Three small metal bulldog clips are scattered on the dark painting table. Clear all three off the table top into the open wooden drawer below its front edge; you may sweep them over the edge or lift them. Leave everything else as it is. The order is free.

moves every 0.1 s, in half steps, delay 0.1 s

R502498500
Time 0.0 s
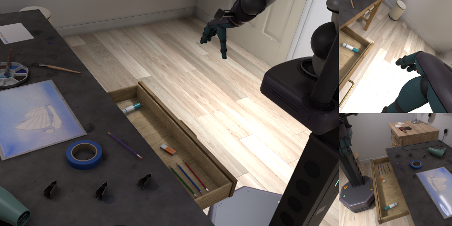C538 R555646531500600500446500584096t515488623i521606624m504606625r487607622l472604602e630528500

R502504500
R502514500e500516500
R504530501e500532500
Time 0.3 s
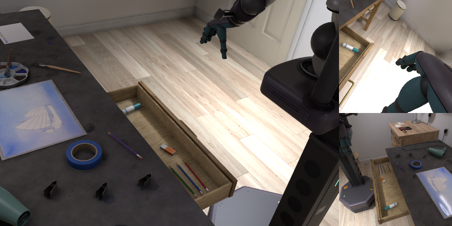C538 R555646531500600500446500584096t515488623i521606624m504606625r487607622l472604602e630528500

R504548501e500546500
R504560501e489552501
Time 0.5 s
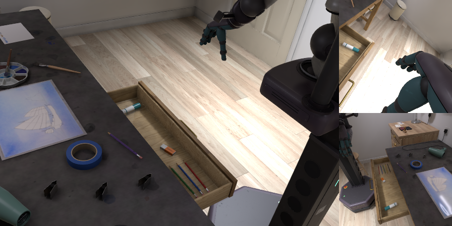C538 R555649531500600500446500584096t515488623i521606624m504606625r487607622l472604602e630532501

R502560500e491554502
R502558500e494554500
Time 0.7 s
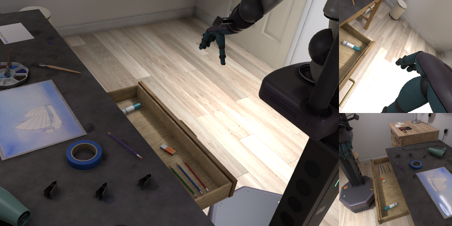C538 R555653531500600500446500584096t515488623i521606624m504606625r487607622l472604602e629534501

R502552500e500554500
R504552501e500554500
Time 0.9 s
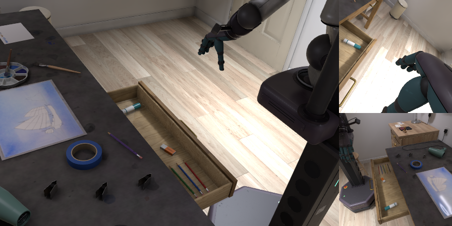C538 R555660531500600500446500584096t515488623i521606624m504606625r487607622l472604602e628541501

R502552499e500552500
R502552500e500552500
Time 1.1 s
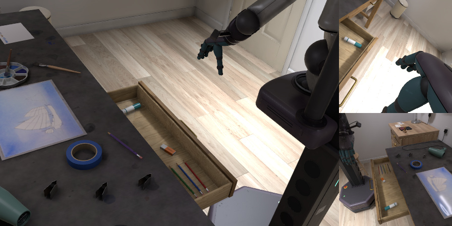C538 R555663531500600500446500584096t515488623i521606624m504606625r487607622l472604602e628543501

R502550500e502552500
R502548500e504552499
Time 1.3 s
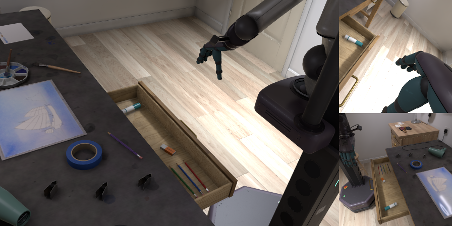C538 R555668531500600500446500584096t515488623i521606624m504606625r487607622l472604602e628548501

R502542500e511552499
R502528500e515542498
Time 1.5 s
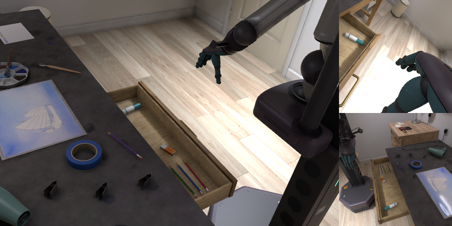C538 R555673531500600500446500584096t515488623i521606624m504606625r487607622l472604602e629555501

hold
hold
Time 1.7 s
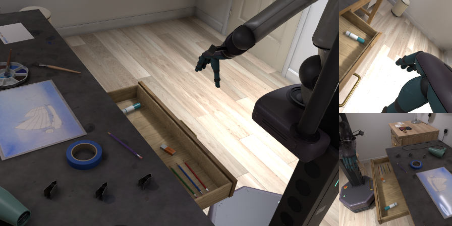C538 R555676531500600500446500584096t515488623i521606624m504606625r487607622l472604602e630558500

R502500499
hold
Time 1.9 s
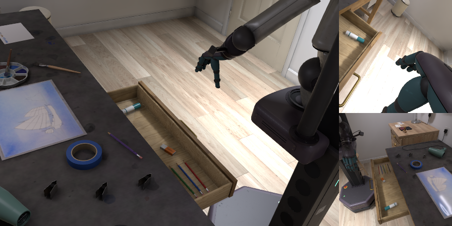C538 R555676531500600500446500584096t515488623i521606624m504606625r487607622l472604602e630558500

hold
hold
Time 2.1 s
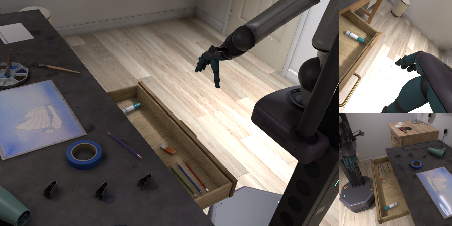C538 R555676531500600500446500584096t515488623i521606624m504606625r487607622l472604602e630558500

hold
Ri501500500r500494501l500499500
Ri502500500m501500500r500467498l502482507
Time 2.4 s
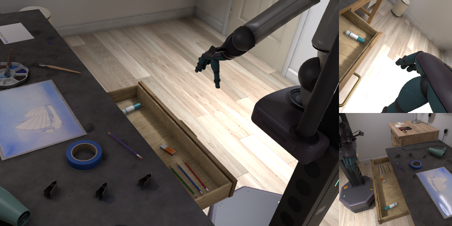C538 R555676531500600500446500584096t515488623i521606624m504606625r487606622l472604602e630558500

Rm502500500r502438474l505451500
Rm502500500r502445453l507438474
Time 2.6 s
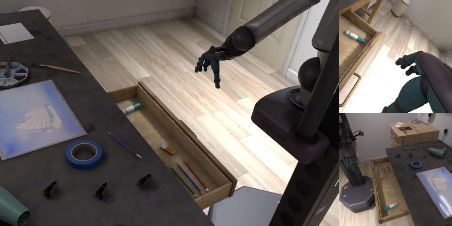C538 R555676531500600500446500584096t515488623i523605624m505606625r487570618l474583609e630558501

Ri501500500r503469452l505456455
Rl503484459
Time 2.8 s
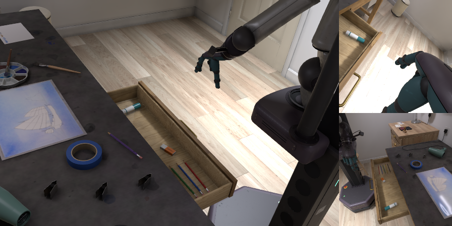C538 R555676531500600500446500584096t515488623i523606624m506606625r490542587l477544592e630558501

Rl500499479
hold
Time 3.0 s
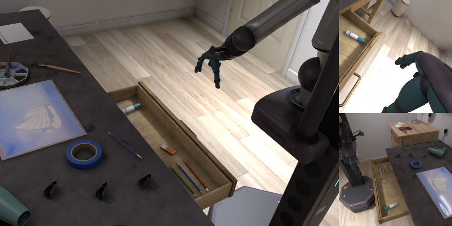C538 R555676531500600500446500584096t515488623i524605624m506606625r490540571l478539564e630558501

R498502491t500510501i500486501m500489500r500501496l501500498
R488506474t500512501i500485501m500488500
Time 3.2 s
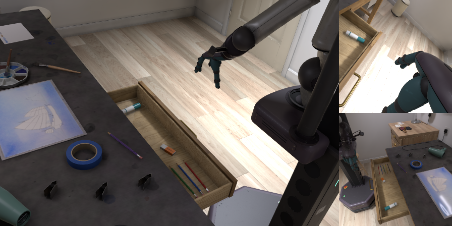C538 R555676531500600500446500584096t515488623i524605624m506606625r490539570l478538560e630558501

R475510446500498500500t500513501i500487500m500488500
R459516419500496500500t500512500i500489500m500488500
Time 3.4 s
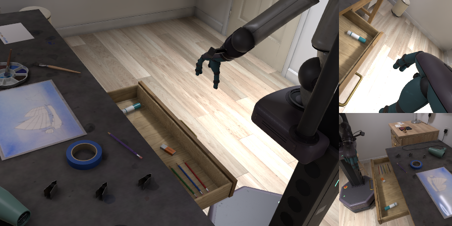C538 R554676528500600500446500584081t515498624i524592626m506596625r490540567l479539560e629558501

R450520398500494500500t500513500i500488500m500488500
R444524389500492500500t500512500i500488500m500488500
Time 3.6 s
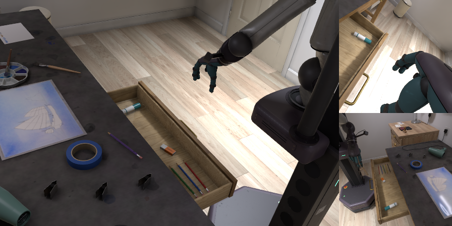C538 R550678521500600500445500584068t515505624i524586626m506589625r490540567l479539560e626558501

R443524384500492502500t500511500i500488500m500488500
R443524384500492502500t500510500i500495500m500488500
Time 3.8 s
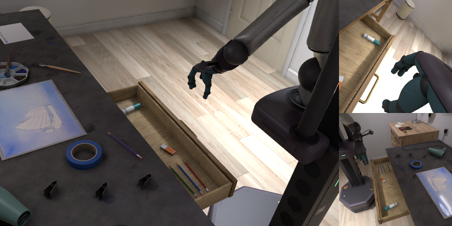C538 R544681509500600500442500582049t515514624i524576625m506580625r490540567l479539560e616560500

R443524384500492502500t500509500i500495500m500495500
R443524384500492500500t500502500i500497500m500495500e420528465
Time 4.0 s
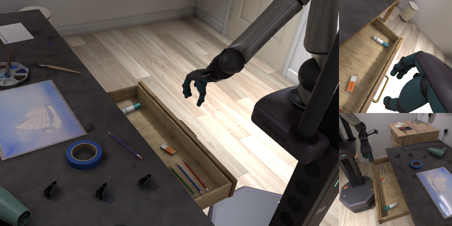C538 R539683499500600501441499580039t515520624i524573626m506573625r490540567l479539560e609562498

R443524384498492500500t500503500e424532460
R443524384498492500500t500503499i500498499m500497499r500500499l500500499
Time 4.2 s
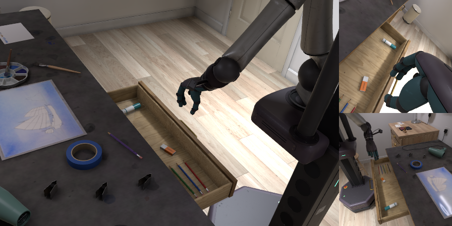C538 R535684491500600501439500579036t515520624i524571626m506573625r490540567l479539560e606563496

R443524386500490502500t500502500i500499500m500499500
R443522386500490502500t500501500i500501500
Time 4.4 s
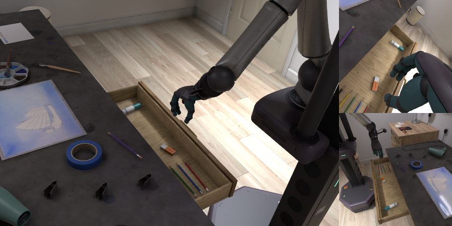C538 R528687479500600500437500578032t515523624i524570625m506571625r490540566l479539559e596568491

R443522384500490502500i500501500
R443522384500492500500
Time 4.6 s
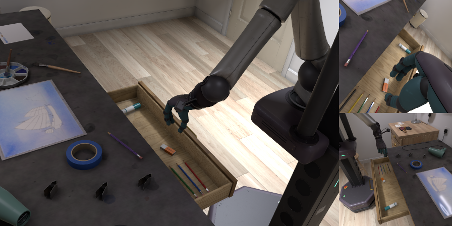C538 R523689469500600500434500576033t515523624i524571625m506571625r490540566l479539559e590572487

R443524384500492500500e440556443
R443524386500492500500e445560440
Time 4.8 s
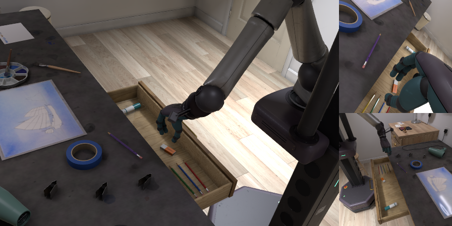C538 R518691459500600501433500574033t515523624i524571625m506571625r490540566l479539559e585577482

R447522393498492501500e453560442
R452520405e457556450
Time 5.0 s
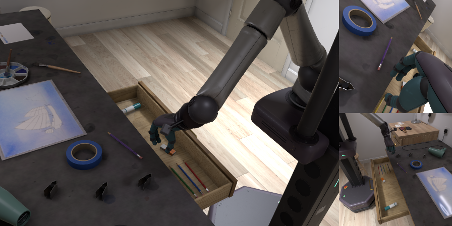C538 R513693449500600501431500572033t515523624i524571625m506571625r490540566l479539559e580582477

R462516422500496502500
R472512441
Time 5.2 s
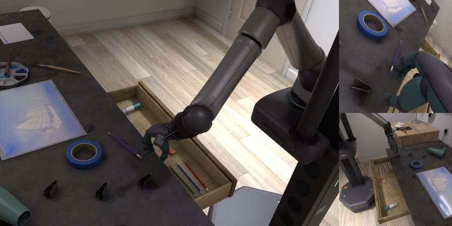C538 R509695441500600500430500572033t515523624i524571625m506571625r490540566l479539559e577586473

R481508462
R490502481
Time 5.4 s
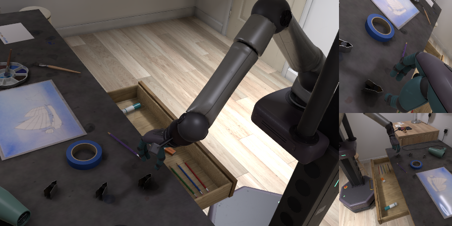C538 R508696438500600501430500571033t515523624i524571625m506571625r490540566l479539559e576588472

hold
hold
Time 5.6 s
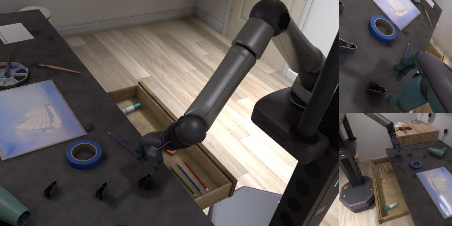C538 R507696436500600501430499571033t515523624i524571625m506571625r490540566l479539559e575590470

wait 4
R503498503
hold
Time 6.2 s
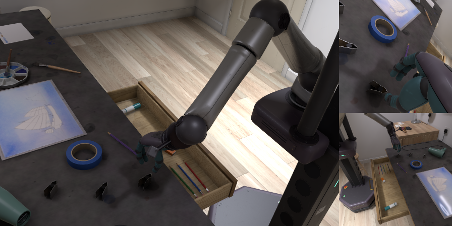C538 R507696436500600500430499571033t515523624i524571625m506571625r490540566l479539559e575590470

hold
hold
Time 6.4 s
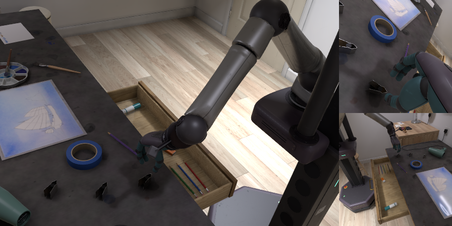C538 R507696436500600500430499571033t515523624i524571625m506571625r490540566l479539559e575590471

R497522495500494500500
R495544488500488500500
R495568488500486500500
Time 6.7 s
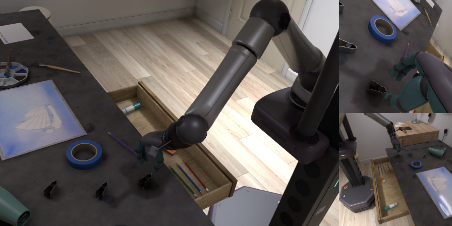C538 R507696436500600500429499571033t515523624i524571625m506571625r490540566l479539559e575590470

R496572491498488500500t500506500i500495500m500494500
R500562498t500512500i500489500m500488500
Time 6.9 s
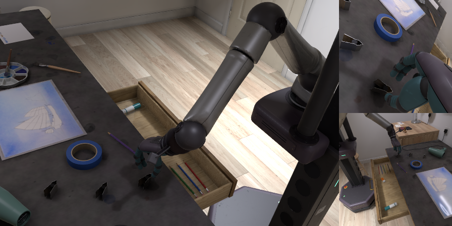C538 R506702435500600501426500567033t515523624i524571625m506571625r490540566l479539559e573593469

R502546500t500512500i500489500
R501524502t500504500i500496500m500494500
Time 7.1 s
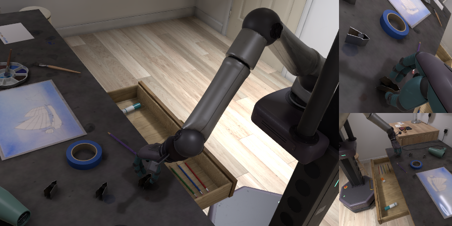C538 R506709435500600500424500565018t515530624i524564625m506563626r490540566l479539559e571597468

R502512500
Rt501504498i500499499m500498498
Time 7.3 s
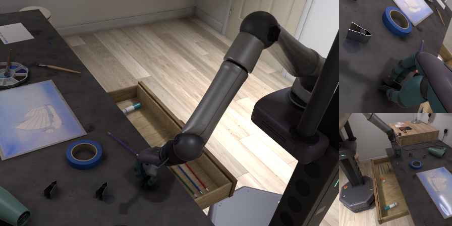C538 R506711435500600500424500565015t515531625i524562625m506560626r490540566l479539559e570598467

Rt501509497i499496499m500496498r500500497l500501498
Rt501512497i499495499m500495498l501500497
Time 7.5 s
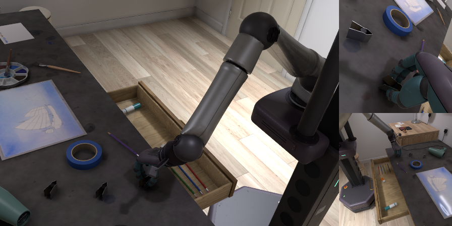C538 R506712435500600500424500565015t515531624i524562625m506560626r490540566l479539559e570598467

Rr500500497l501501497
R501492502t501510497i499494498r500500497l501501498
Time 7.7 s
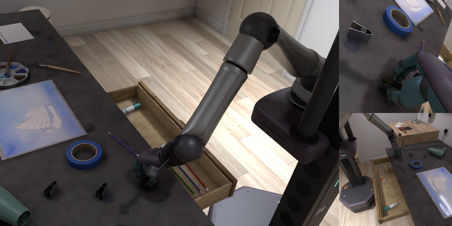C538 R506712434500600500424500565013t515533624i523562625m506560625r490540564l479539557e570598467

R501484502r500500497l501501498e507494496
R501464504r500500497l500500498
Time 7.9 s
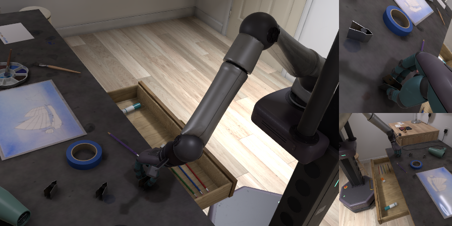C538 R506712434500600500424500565012t515533624i523562625m506560625r490540563l479540556e570598467

R502444507r500500497l500500498
R504432516
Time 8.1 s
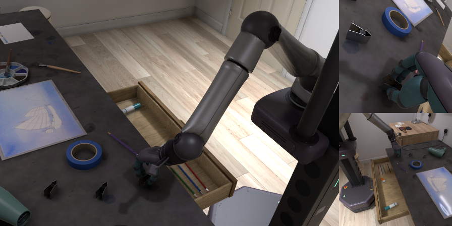C538 R506709435500600500424500565012t515533624i523561625m506559625r490540561l479540554e571597467

R504434524r500501497l500501498
R505456520
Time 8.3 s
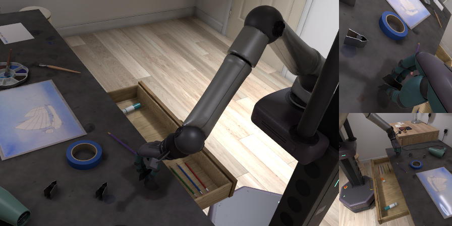C538 R506704435500600500424500565012t515533624i523561625m506559625r490540559l479540553e573593469

R503476511
R503494503r500501499l500501499
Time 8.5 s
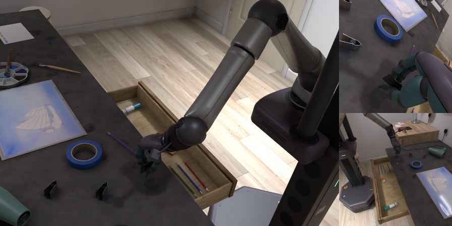C538 R506699438500600500424500565012t515533624i523561625m506559625r490541558l478541552e575590472

hold
hold
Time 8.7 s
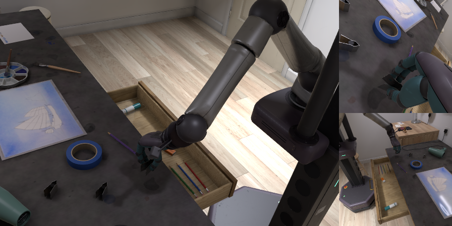C538 R506698438500600500424500565012t515533624i523561625m506559625r490541557l478541552e575589472

R507498522t501509498i500495499r500501499
R513498547
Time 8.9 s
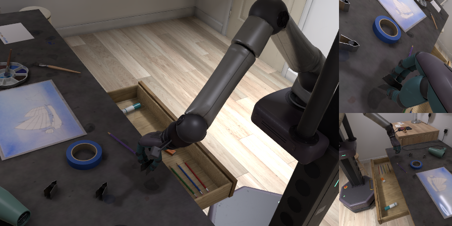C538 R506698438500600500424500565012t515533624i523561625m506559625r490542557l478542551e575589472

R521498580500502500500t500508498i500496499m500496498r500501499
R529500603500504500500
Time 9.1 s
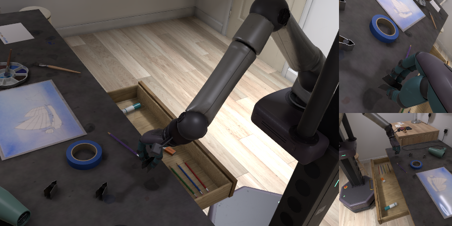C538 R507698442500600500424500565012t515533624i524561625m506559625r490542556l478542551e576588474

R534502618e526460542
R534504624500504500500m500497499
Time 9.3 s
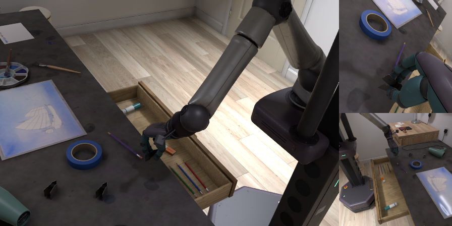C538 R510698454500600500425500566012t515533624i524561625m507559625r490543556l478542551e578583480

R534516624500506500500t501508498
R533528620
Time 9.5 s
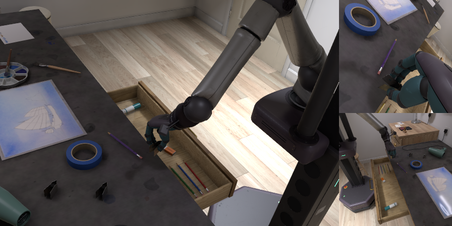C538 R513699465500600500426500567013t515533624i524561625m507560625r490543556l478542551e581580483

R530552609502506500500t501507498
R527572596
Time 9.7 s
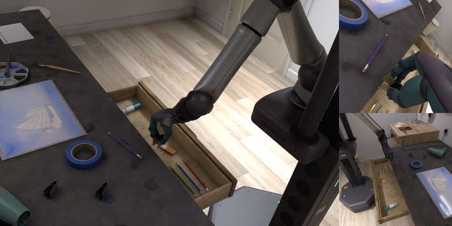C538 R515702473500600500427500568013t515533624i524561625m507560625r490543556l478542551e581579485

R522596574502506500500
R517608554e444562477
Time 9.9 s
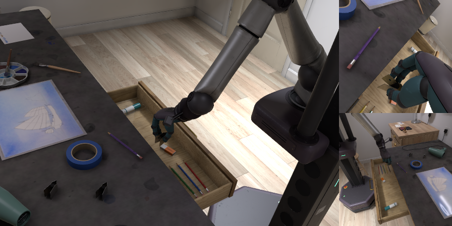C538 R518711482500600500428500569013t515533624i524561625m507560625r490543556l478542551e578582486

R511614530500504500500e438576468
R507610514e441580466
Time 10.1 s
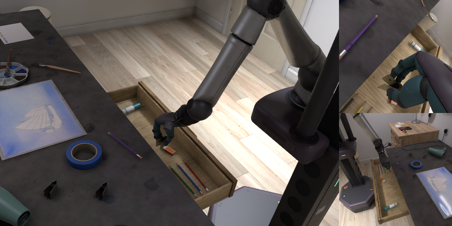C538 R518718485500600500429500570013t515533624i524561625m507560625r490543556l478542551e575585485

R503596505e447576472
R501578502e458566477
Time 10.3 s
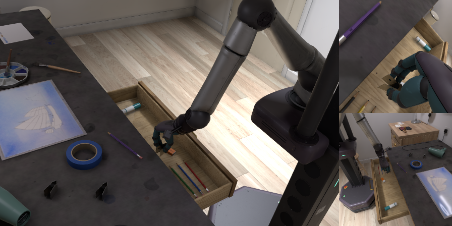C538 R519728486500600500429500571013t515533624i524561625m507560625r490543556l478542551e570592482

R502556500
R502540500t501506498i499497499m499497499
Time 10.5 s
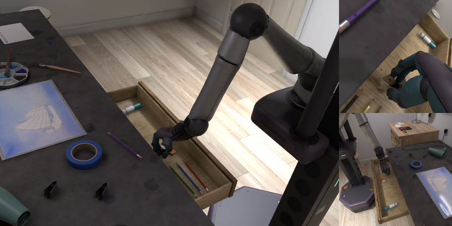C538 R519734486500600500429500571013t515533624i524561625m507560625r490543556l478542551e566598480

R502522499t500502500i500499500m500499500
R502510500t500499500i500501500m500501500
